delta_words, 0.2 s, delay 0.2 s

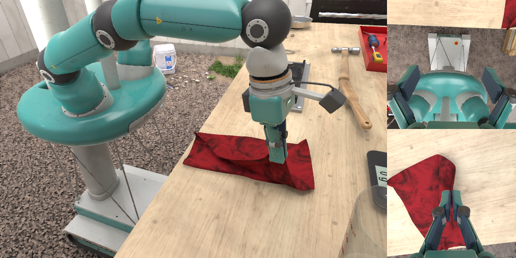R 140 332 386, 19 98 -6, -57 6 -82, 3. L 27 203 754, 0 100 0, -39 0 -92, 96. Camera 1281, -3 57 82, 100 5 0

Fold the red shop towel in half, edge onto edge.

R right 58 up 4 away 71 tipaway 3 cw 15 tipright 5 open 3 L right 0
